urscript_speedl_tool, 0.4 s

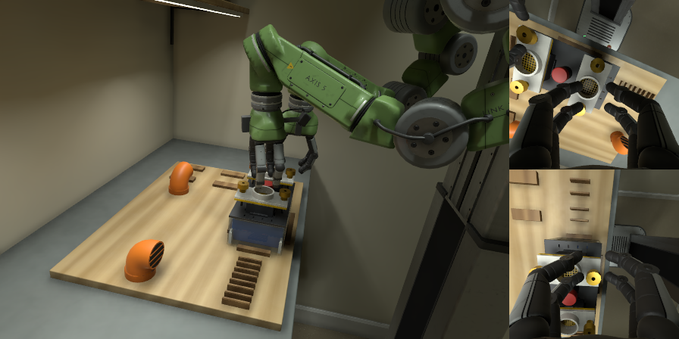R 128 313 809, 2 99 13, 99 -1 -10, 33, tips 18 -24 147, 18 24 147, -18 25 147, -18 -25 147. L 52 290 662, 10 99 4, 17 3 -99, 33, tips 18 25 147, 18 -24 147, -18 -25 147, -18 25 146. Base. Camera 473, 4 39 92, 100 -10 0

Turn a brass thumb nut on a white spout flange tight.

speedl(in_tool([-0.008, 0.000, 0.002, 0.00, 0.00, -0.04]), a=5) # right
rq_move(189) # right
set_thumb([0.000, 0.000, 0.000]) # right
set_index([0.000, 0.000, 0.000]) # right
set_middle([0.000, 0.000, 0.000]) # right
set_ring([0.000, 0.000, 0.000]) # right
speedl(in_tool([-0.078, -0.029, 0.006, 0.14, 0.07, -1.50]), a=5) # left
rq_move(189) # left
set_thumb([0.000, 0.000, 0.000]) # left
set_index([0.000, 0.000, 0.000]) # left
set_middle([0.000, 0.000, 0.000]) # left
set_ring([0.000, 0.000, 0.000]) # left
set_base([0.000, 0.000, 0.000])
